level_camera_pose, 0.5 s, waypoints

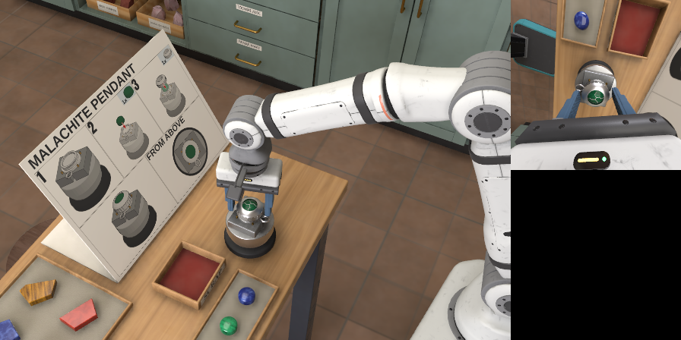R -8 933 712, 0 100 0, -98 0 17, 60. Camera 1039, 0 76 65, 100 0 0
R498733428500600500402500517060

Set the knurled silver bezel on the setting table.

R498733428500600500403500525060
